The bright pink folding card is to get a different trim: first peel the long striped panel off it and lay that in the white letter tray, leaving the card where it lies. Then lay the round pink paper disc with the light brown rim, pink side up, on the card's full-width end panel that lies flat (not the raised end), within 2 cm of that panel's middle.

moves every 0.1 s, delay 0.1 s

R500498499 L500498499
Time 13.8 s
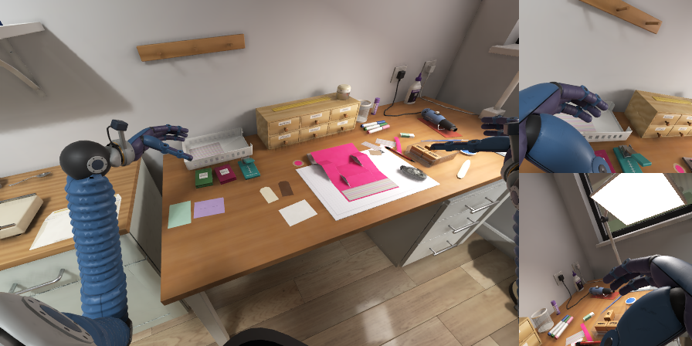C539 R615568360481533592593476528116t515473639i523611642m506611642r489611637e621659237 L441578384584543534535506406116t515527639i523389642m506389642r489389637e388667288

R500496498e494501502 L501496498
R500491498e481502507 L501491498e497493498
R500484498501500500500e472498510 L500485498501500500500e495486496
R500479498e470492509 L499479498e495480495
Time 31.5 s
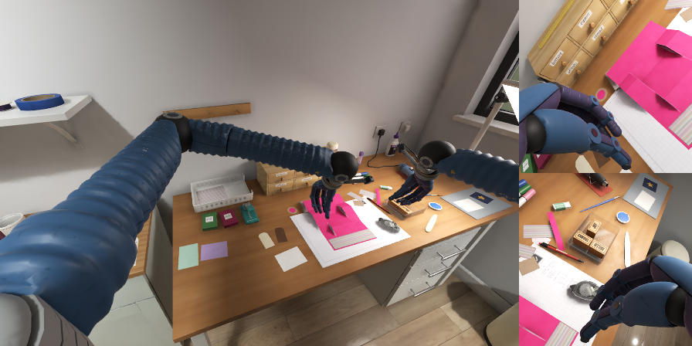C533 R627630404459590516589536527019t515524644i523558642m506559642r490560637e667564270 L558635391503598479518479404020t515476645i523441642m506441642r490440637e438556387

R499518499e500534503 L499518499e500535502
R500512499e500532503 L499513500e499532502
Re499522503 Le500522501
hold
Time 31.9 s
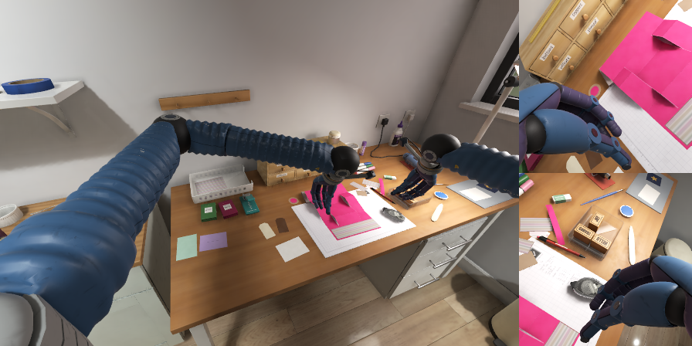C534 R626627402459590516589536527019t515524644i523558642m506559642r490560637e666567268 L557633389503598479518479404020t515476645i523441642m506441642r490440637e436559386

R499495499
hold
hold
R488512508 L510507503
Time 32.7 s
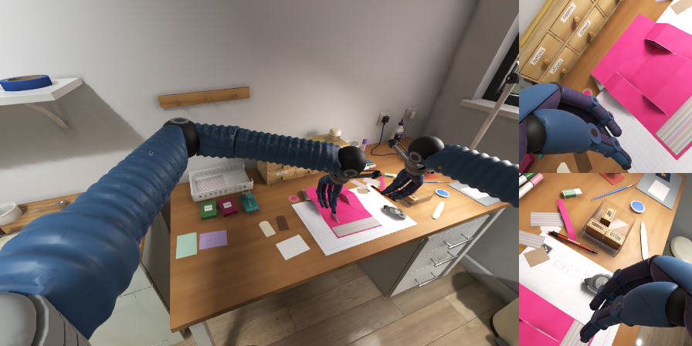C535 R618634407459590516589536527019t515524644i523558642m506559642r490560637e661571275 L564637392503598479518479404020t515476645i523441642m506441642r490440637e443563386

R475522516 L522512506
R484512509 L512506502
hold
hold
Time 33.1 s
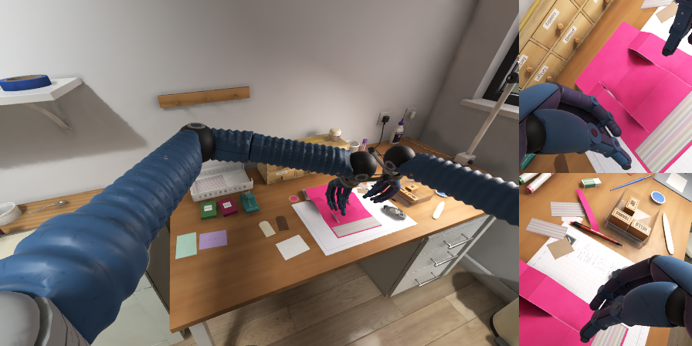C535 R608644414459590517589536526019t515524644i523558642m506559642r490560637e654577283 L574642394504598479518479404020t515476645i523441642m506441642r490440637e453566385

hold
R499509501 L499511501
R499521503 L499524503
R498529503 L498532504
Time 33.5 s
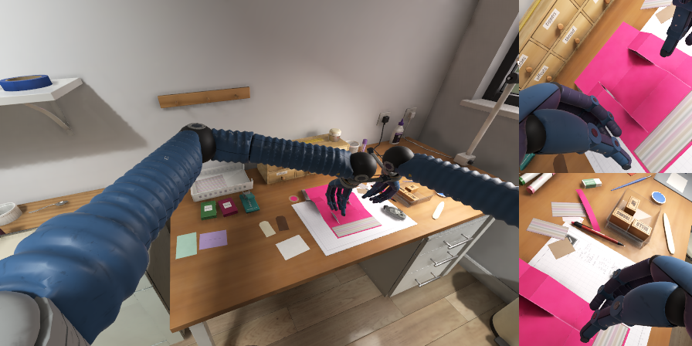C535 R608645415459590517589536526019t515524644i523558642m506559642r490560637e654577284 L574644395504598479518479404020t515476645i523441642m506441642r490440637e453567386

R498529503 L498533503
R498525502 L498529501
R499518500 L499522500
R499514499 L499517499
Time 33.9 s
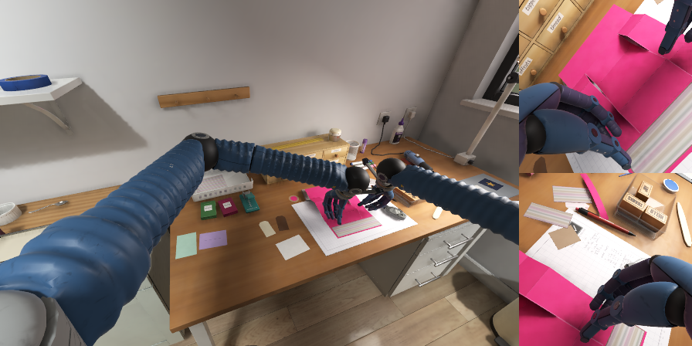C535 R607657416459590517589536526019t515524644i523558642m506559642r490560637e651583285 L573658396504598479518479404020t515476645i523441642m506441642r490440637e453574384

R499511499 L499513499
R500508499 L500509500
R500505499 L500506500
R499505499 L500505498
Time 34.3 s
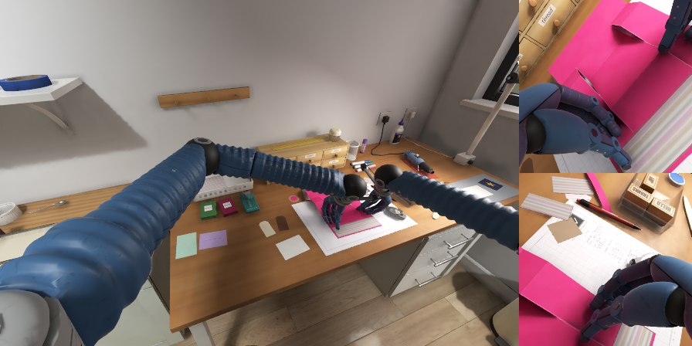C535 R608662416459590517589536527019t515524644i523558642m506558641r490559637e650586285 L573664397504598479518479404019t515476645i523442641m506442642r490440637e454577384

L499504498i500497502m500498501
R499504499500500500500m500503502
Rr500503502
Li500496503m501497502
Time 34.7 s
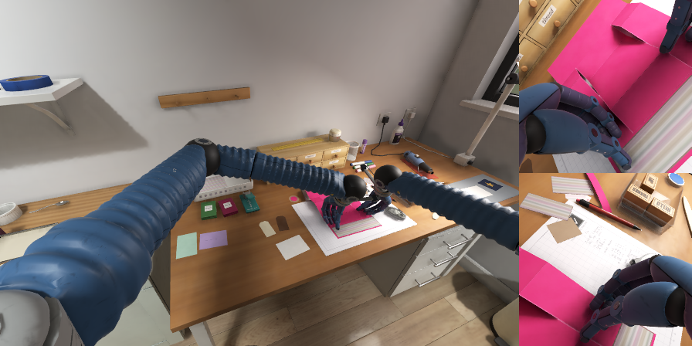C534 R608663417460590517590535527018t515524644i523558642m506556641r490557636e650586286 L573664397504598480518480404018t515476645i523444641m506443641r490440637e454577385

Rm500505503r499504502 Li500495503m501496502
R499506499r499505502 L499502498i501494503
Rm500506503 L500502493
Rr499506503 L502503487i501494503
R498506498m500508504 L505504480i501495502
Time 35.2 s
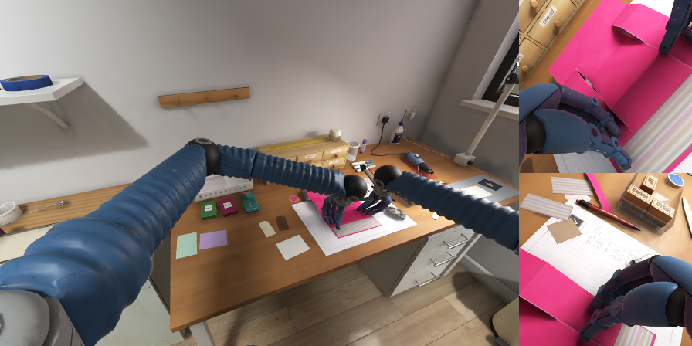C534 R608663417460590517590535527018t515524644i523558642m506556641r489557636e650586286 L574663396504598480518480404021t515476645i523441642m507440643r490440637e455577385

Rr500507503 L507504475m499499501
Rm501509504r500507503 L508504473
Rr500508503 L510505473i500500501m500501499
Rm500509504 L511506474i500502501m500502499
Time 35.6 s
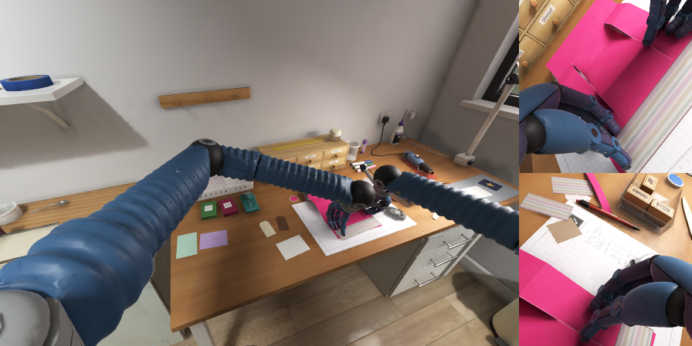C534 R608663417460590517590535526018t515524644i523558642m506557641r490558636e650586286 L577663388504598481519480404024t515476645i523436643m506439644r490440637e458577384

Rm500510505r499508504 L513506474i500503501m500502499
Rr499508504 L513505475i501501501
Rm500510505 L514504477
Rr499508503 L516504479
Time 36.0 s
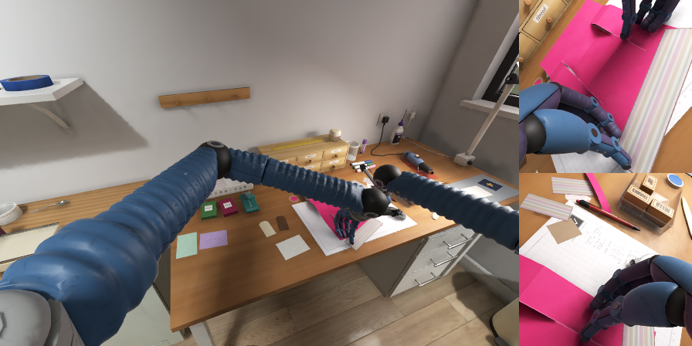C534 R608663417460590517590535526018t515524644i523558642m506557642r490559637e650586286 L582664379504598481519480404020t515476645i523442642m506441642r490440637e463579384

Rm500510504r499508503 L518504480
Rm500511504r499508503 L520504480i501497502
L519503482i501495502
Rm501511504 L518503483
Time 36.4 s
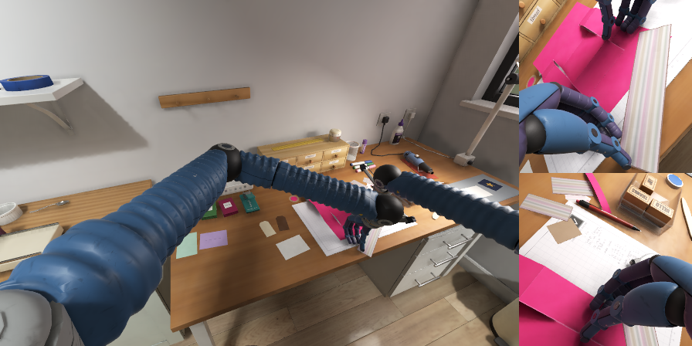C534 R608663417460590517590535526019t515524644i523558642m506558642r489559637e650586287 L589664372504598480518480404019t515476645i523444642m506441642r490440637e471580382

Rr499508503 L515503487i502495502
L509502491i501496501
hold
Rm500511505r499509503
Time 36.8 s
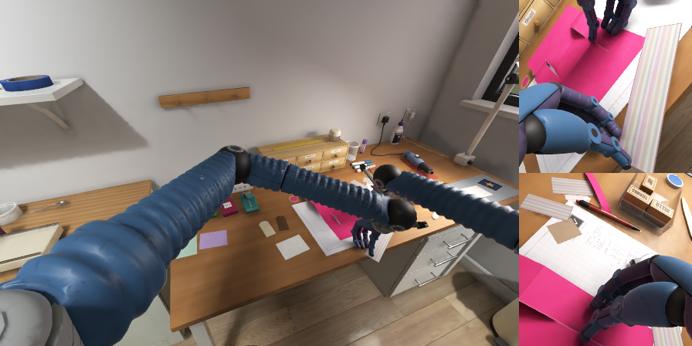C534 R608662417460590517590535526019t515524644i523558642m506559642r489559637e650586287 L594664367504598480518480404020t515476645i523441642m506441642r490440637e477581380

L500502498i501496501
hold
R499504498
R499498498
R505496490498499500500m500510504
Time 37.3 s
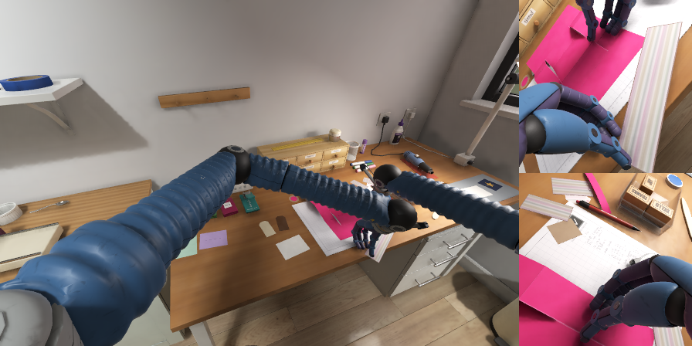C534 R608662417460590517590535526020t515524644i523558642m506560643r489562638e650585286 L594664367504598480518479404020t515476645i523441642m506441642r490440637e478581380

R513497476495498498500r500505502
R519499466493497497500m500504501r500501500 Li501496502
R520500462493497497500m500502501r501498499
R520500462493497497500m499500500r501494498 L500501498i501496503
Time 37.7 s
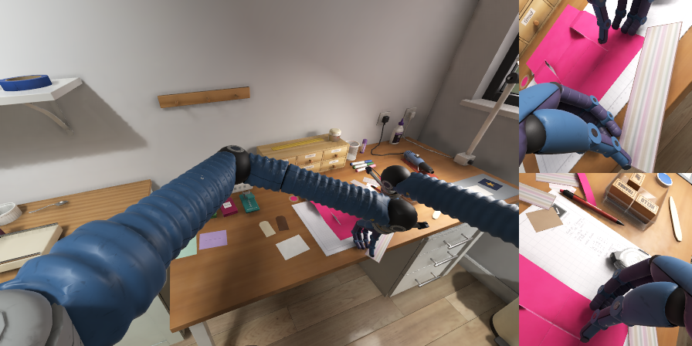C535 R613661406463592510590534527022t515524644i523558642m506566645r489567640e655583281 L594664367504598480518479404020t515476645i523441642m506441642r490440637e477581380

R520500463492497497500m500499500r500494498
R515502473493497497500m500498499
R506506487m500497499r500498499
R500506497m500497499 L497502500
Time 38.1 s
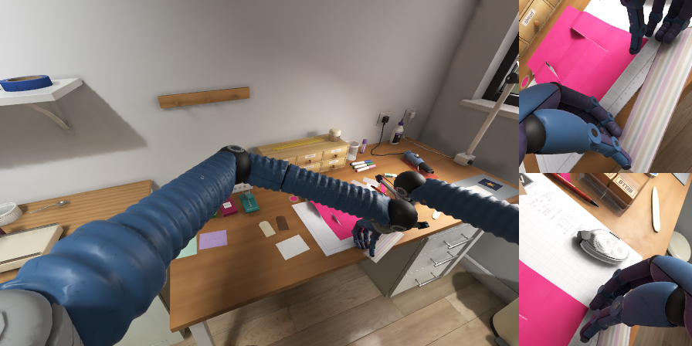C534 R621662393466594500591532527021t515524644i523558642m506562644r489560638e661581273 L594664367504598480518480404020t515476645i523441643m506441642r490440637e477581380

Rm500499500 L493501502i500496501
R498503499 L491501504
L490500505500500500500
R497499499 L487493502i501494502
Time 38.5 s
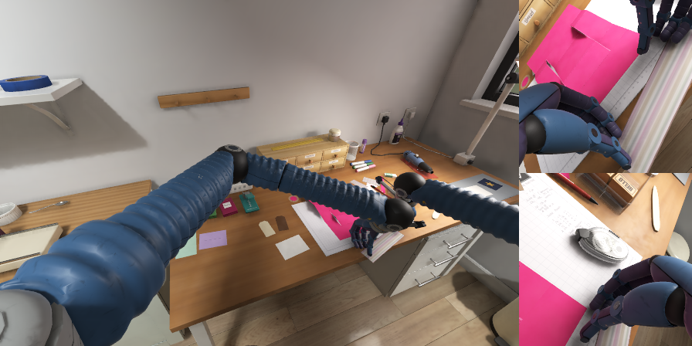C535 R621663393467594499591532527018t515524644i523558642m506558641r490560637e661581273 L592664368504598480518479404019t515476645i523442642m506441642r490440637e475581380

R497494499i500501501m500503502 L483483498t500501500i501494502m500499500
R496482507501501501500 L486480493499495498500t500504500i500493500m500496500r500496500
R494468521504502503500 L492487490499488495500
R492460531505502503500m500499500 L496495488498484494500i500497499
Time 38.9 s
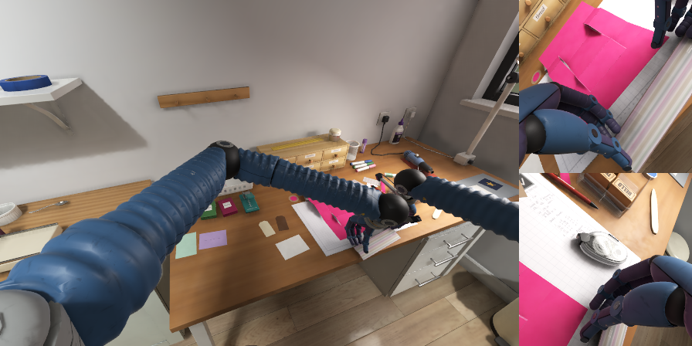C535 R620659395466594501591533527020t515524644i523559643m506560643r490560637e661580273 L587659367507598480523479405027t515478645i523434644m506438642r490438637e470578382

R492460533505502503500m500499499 L497498488498482493500
R492462532505502503500 L498498488498482493500i500501499
R493466528504502503500 L498498487497482493500i500502499
R494476518503501502500 L498497487498482493500i500503500
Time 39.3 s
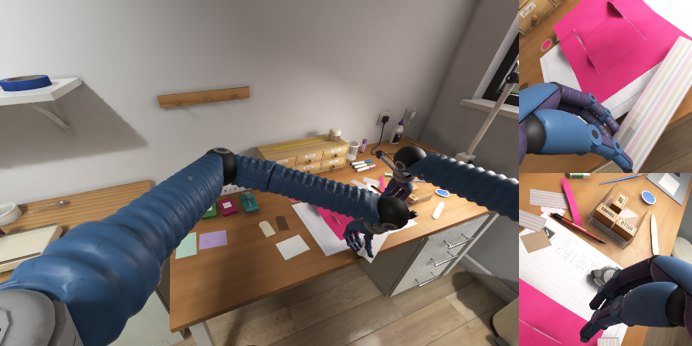C535 R617643409462592508590535527020t515524644i523559643m506559642r490560637e657574280 L587658361522596481543472414030t515480645i523433642m506437642r490436638e467583381

R497488507 L497498487498482493500i500503500
R499496501 L498497487498482493500
R499498500 L498497487498482493500i499502500
L499497486498482492500
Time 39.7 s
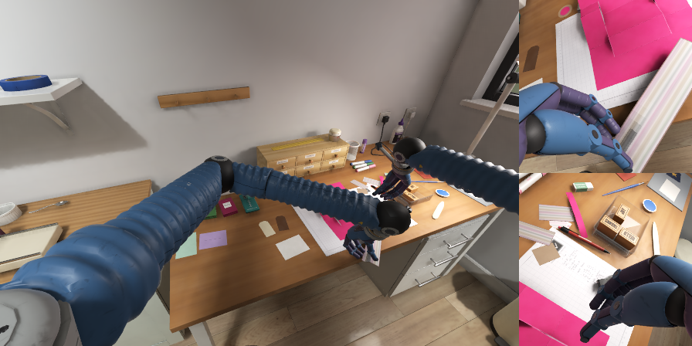C535 R616639413460591510589536527020t515524644i523559643m506559642r490560637e655573283 L587657357537592486562465430028t515480645i523436642m506437642r490436638e465590380

L499498486498482492500
L498498487498482493500
L498498486498482493500
L499498486498482493500i501500499e498522493
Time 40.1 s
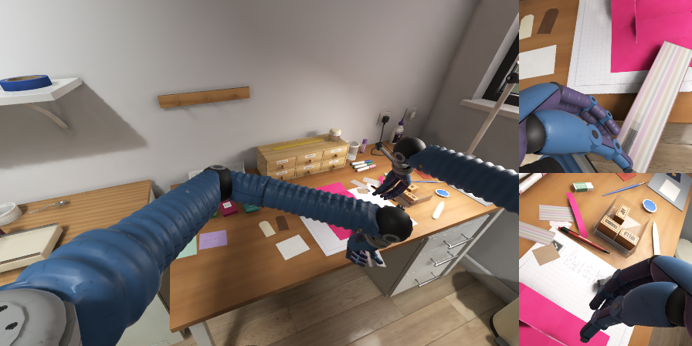C535 R616639413460591510589536527020t515524644i523559643m506559642r490560637e655573283 L588657352549587495574456449028t515480645i522437642m506437642r490436638e464597378

L499498486498482493500e499523492
L499498487498482493500
L499499488498482493500
L500499489498482492500
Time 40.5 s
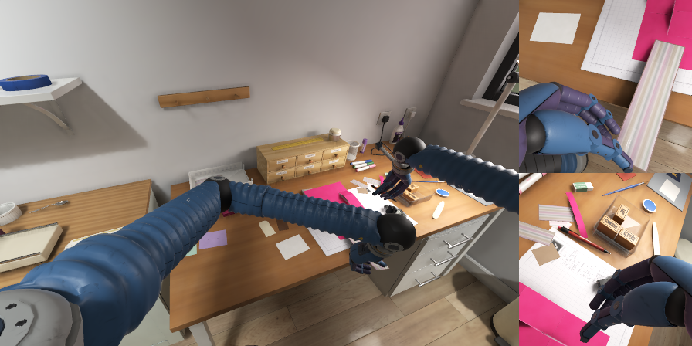C535 R616639413460591510589536527020t515524644i523559643m506559642r490560637e655573283 L588656347558581507579446471028t515480645i523437641m506437642r490436638e464605375

L500501490498482492500i500500501
L500502493499483492500
L501504494500483492500
L501504496501483491500
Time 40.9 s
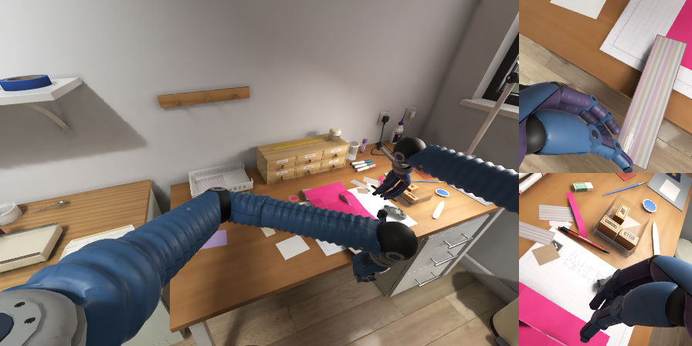C535 R616639413460591510589536527020t515524644i523559643m506559642r490560637e655573283 L589657344563575521577437493028t515480645i523437642m506437642r490436638e463613372

L501505498501483491500
L501506499501483491500
L503507500502482491500i499499500
L503507500502482491500e502511493
